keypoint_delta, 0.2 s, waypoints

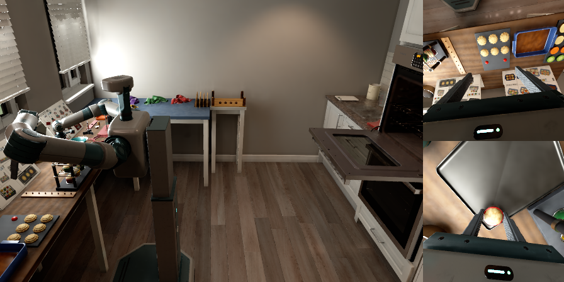R -1028 1029 1892, 0 100 0, 71 0 -71, 54. L -862 701 1205, -33 94 0, 1 1 -100, 126. Base. Camera 1057, 0 42 91, 100 -1 0

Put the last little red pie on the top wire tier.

R500486500503499497497499504 L500500500 B500500500
